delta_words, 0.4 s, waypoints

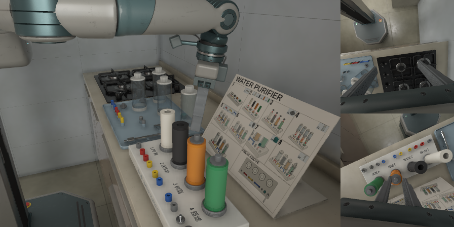R 65 297 613, -14 99 3, 19 0 98, 33. L -471 80 1529, 0 100 0, -38 0 93, 128. Base. Camera 532, 0 40 91, 100 1 0

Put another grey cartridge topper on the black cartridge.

R left 86 down 1 away 123 tipnear 1 ccw 1 tipright 3 L right 0 tipaway 0 B500500500
